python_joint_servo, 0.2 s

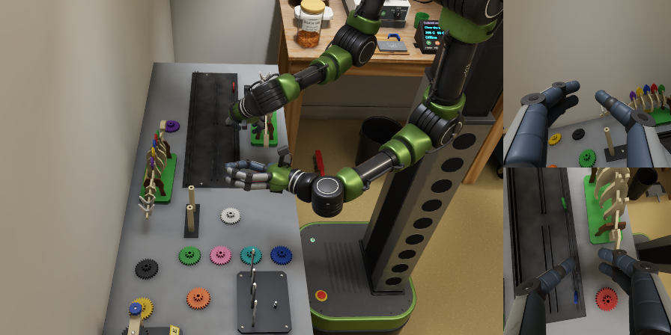R joints -40 11 82 -42 -82 -146, 473 -39 986, -10 -47 -88, -99 6 8, 31, tips 0 -25 145, 12 24 147, -12 24 146. L joints 32 -17 100 85 -71 -25, 525 280 1128, 99 -5 12, -1 -94 -34, 22, tips 0 20 145, 12 -19 147, -12 -19 147. Torso joints 830. Base. Camera 546 1059 1945, -6 -69 -72, -100 4 5
right.servo_j([-0.702, 0.185, 1.430, -0.741, -1.430, -2.541])
right.gripper.move(0.031)
right.move_thumb(0.000, -0.025, 0.145)
right.move_index(0.012, 0.024, 0.147)
right.move_middle(-0.012, 0.024, 0.146)
left.servo_j([0.550, -0.297, 1.751, 1.478, -1.246, -0.429])
left.gripper.move(0.022)
left.move_thumb(0.000, 0.020, 0.145)
left.move_index(0.012, -0.019, 0.147)
left.move_middle(-0.012, -0.019, 0.147)
torso.move(0.830)
base.move(0.000, 0.000, 0.000)

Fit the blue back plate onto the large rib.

right.servo_j([-0.756, 0.347, 1.128, -0.761, -1.347, -2.411])
right.move_thumb(0.000, -0.024, 0.145)
right.move_index(0.012, 0.023, 0.147)
right.move_middle(-0.012, 0.023, 0.146)
left.servo_j([0.551, -0.297, 1.750, 1.479, -1.247, -0.430])
